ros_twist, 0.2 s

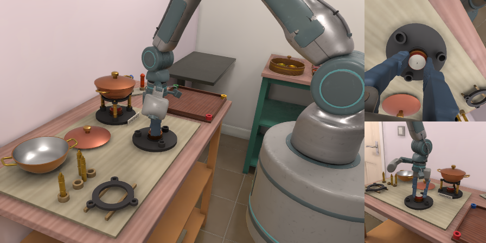R 529 20 55, -6 6 -100, -63 77 9, 37. Camera 11 726 550, 45 -77 -46, -84 -54 8

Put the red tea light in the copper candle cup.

twist: {linear: {x: 0.000, y: 0.000, z: 0.000}, angular: {x: 0.00, y: 0.00, z: 0.00}}
gripper: {position: 0.052}
